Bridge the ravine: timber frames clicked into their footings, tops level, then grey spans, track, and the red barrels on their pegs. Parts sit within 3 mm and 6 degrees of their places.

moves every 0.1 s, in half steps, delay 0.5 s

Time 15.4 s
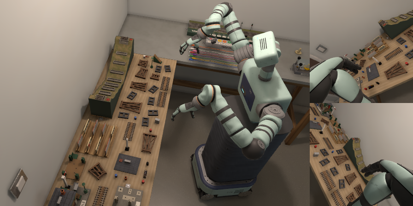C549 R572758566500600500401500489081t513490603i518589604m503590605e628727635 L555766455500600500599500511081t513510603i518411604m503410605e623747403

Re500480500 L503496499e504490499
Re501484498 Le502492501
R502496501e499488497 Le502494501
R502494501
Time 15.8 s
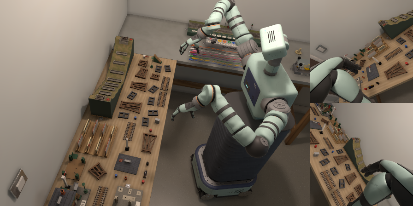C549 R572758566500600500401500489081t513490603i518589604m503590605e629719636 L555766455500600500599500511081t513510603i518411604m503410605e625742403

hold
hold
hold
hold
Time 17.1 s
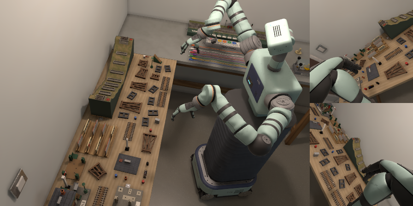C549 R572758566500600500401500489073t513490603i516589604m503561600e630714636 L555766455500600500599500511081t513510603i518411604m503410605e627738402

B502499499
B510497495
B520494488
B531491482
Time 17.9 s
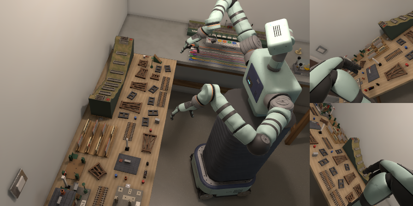C549 R571757567500600500401500490061t513490603i513589604m505536563e628714636 L553765457500600500599500510081t513510603i518411604m503410605e624738403

B560481465
B561481465
B559481467
B556482469
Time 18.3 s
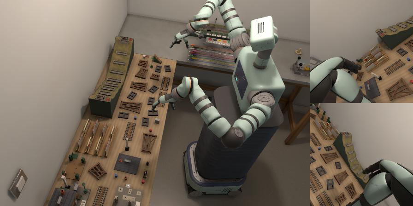C549 R554758579500600500400500497061t513490603i513589604m505536563e619714643 L528766470500600500600500503081t513510603i518411604m503410605e599739410

B551484471
B544487475
B535490480
B525492485
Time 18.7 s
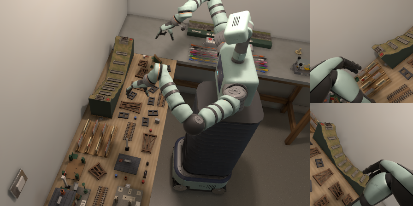C549 R534758598500600500400500507061t513490603i513589604m505536563e605714654 L497766492500600500600500493081t513510603i518411604m503410605e562738425

B515495491
hold
hold
hold
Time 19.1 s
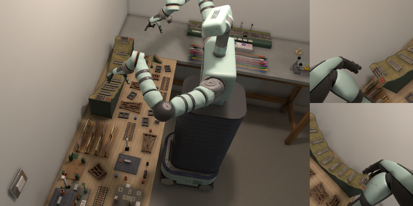C549 R518758615501600500401501516061t513490603i513589604m505536563e595714665 L473766513501600500599499484081t513510603i518411604m503410605e531738440

hold
hold
hold
hold
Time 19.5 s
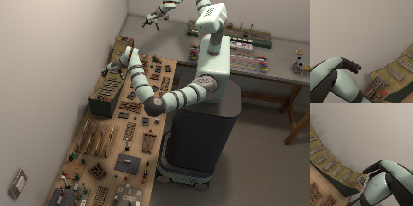C549 R516758619500600500402500518061t513490603i513589604m505536563e592714669 L468766518500600500598500482081t513510603i518411604m503410605e521738446

hold
hold
hold
hold
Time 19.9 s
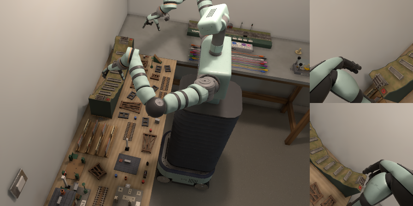C549 R516758619500600500402500518061t513490603i513589604m505536563e591714669 L468766518500600500598500482081t513510603i518411604m503410605e521738446

R501500496496500499500
R504504489491500497500
R507506479484502492500
R512506470474504489500
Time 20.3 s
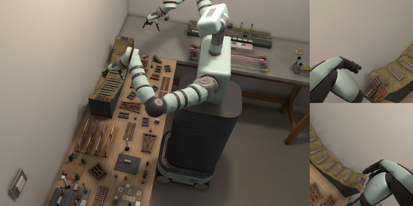C549 R516758619500600500402500518061t513490603i513589604m505536563e591714669 L468766518500600500598500482081t513510603i518411604m503410605e521738446

R515508461467504487500
R519506451457506483500
R519502443448510478500
R520494435441514474500
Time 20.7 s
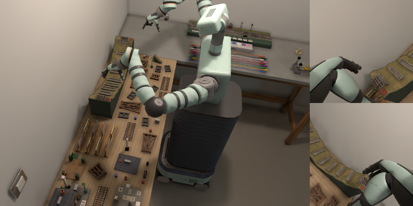C549 R516759617502600495402503518061t513490603i513589604m505536563e591714669 L468766518500600500598500482081t513510603i518411604m503410605e521738446

R519482431434518469500e489522509
R517468430427522465500e490528511
R512454434421526460500e492530512
R504438440414530456500e494530511
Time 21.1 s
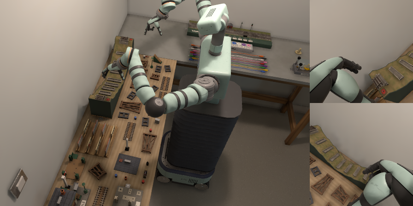C549 R520760607513594467404520519061t513490603i513589604m505536563e590716670 L468766518500600500598500482081t513510603i518411604m503410605e521738446

R493424453412536449500e496530511
R478414471408540441500e496532511
R463408492405542436500e498532512
R448410516403544431500e500536513
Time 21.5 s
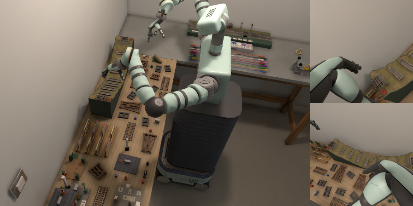C549 R523755590524561424415551515061t513490603i513589604m505536563e588720671 L468766518500600500598500482081t513510603i518411604m503410605e521738446

R437420544403546425500e502538511
R427436566404546421500
R422458586404546417500
R422484598404544415500
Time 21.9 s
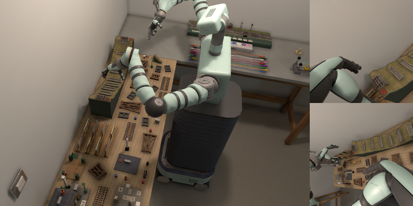C549 R519736581509492401444582489061t513489603i513589604m505536563e587726673 L468766518500600500598500482081t513510603i518411604m503410605e521738446

R429510605405540413500
R436534601406536411500
R443560586405532406500
R451590570403530400500
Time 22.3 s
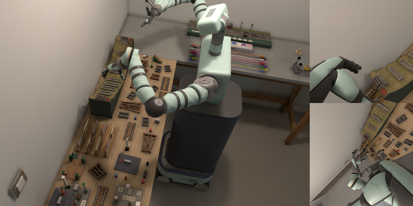C549 R503719593456439434481578441061t513489603i513589604m505536563e588733676 L468766518500600500598500482081t513510603i518411604m503410605e521738446

R466624552405530394500e482554502
R489654539411532389500e486566504
R518662527423532390500e491560501
R543648517435530398500e498548499
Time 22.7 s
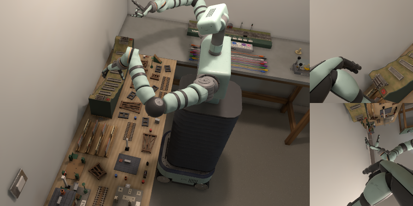C549 R486724617408462494495527404061t513489603i513589604m505536563e591740678 L468766518500600500598500482081t513510603i518411604m503410605e521738446

R558636509447528408500e501546498
R565616507460526419500e506538500
R568598511474524428500e510530501
R563582513485522440500e509528499
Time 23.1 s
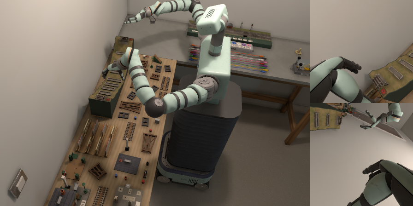C549 R480756628412546515469471409061t513489603i513589604m505536563e588751679 L468766518500600500598500482081t513510603i518411604m503410605e521739446

R556562515493518453500e511520499
R550548515498514463500e509514499
R540534512501510473500e504508499
R525520506502506482500e502504501
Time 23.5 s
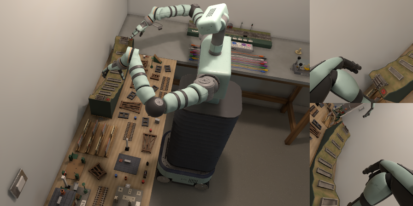C549 R494787631462593502432474431061t513489603i513589604m505536563e590760679 L468766518500600500598500482081t513510603i518411604m503410605e521738446

R511510504
hold
R503496499500500500500
hold
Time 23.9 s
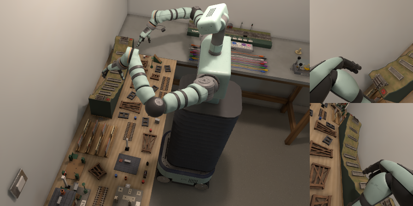C549 R507801634495600499419495442061t513489603i513589604m505536563e593765679 L468766518500600500598500482081t513510603i518411604m503410605e521738446

hold
hold
hold
R503494499
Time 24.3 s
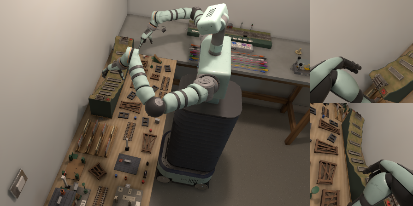C549 R509803635501600499417500444061t513489603i513589604m505536563e594765679 L468766518500600500598500482081t513510603i518411604m503410605e521738446

hold
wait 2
R501504498500494500500t500505501i500495501
R499516497500486500500t500511501i500489501
R496532499500474500500t500508501i500492501
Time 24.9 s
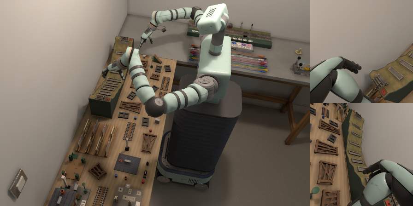C549 R509803635501600499417500444061t513489603i513589604m505536563e594765679 L468766518500600500598500482081t513510603i518411604m503410605e521738446

R494544500500464500500t500506500i500494500
R493556502500456500500t500504501i500495501
R491566501500452500500t500515501i500484501m500500498
R491572501500450500500t500504500i500496500m500500499
R491572501500448500500t500510500i500491500m500500498
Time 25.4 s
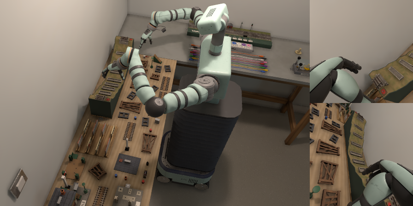C549 R509805635501600499420500439053t513495604i513583605m505536563e593766679 L468766518500600500598500482081t513510603i518411604m503410605e521738446

R492568499500454500500t500494499i500508499m500500501
R494562498502462501500
R496546499502476501500i500508499
R500530500502488501500
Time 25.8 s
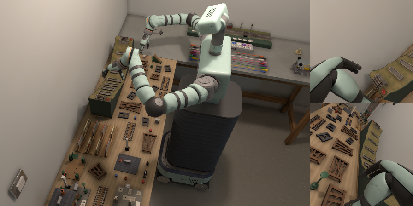C549 R507817635501600499443500418039t513503605i513573606m505536562e588777675 L468766518500600500598500482081t513510603i518411604m503410605e521738446

R502512501
R503502499
R503496499500500500500
hold
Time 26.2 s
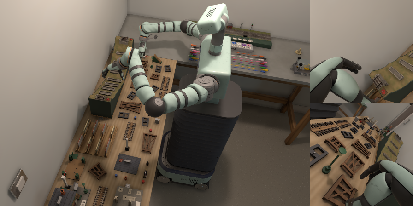C549 R505833635502600499475499403037t513505605i513573606m505536562e579786669 L468766518500600500598500482081t513510603i518411604m503410605e521738446

hold
R503506499502504501500
R503516499502508501500
R503522499500508500500
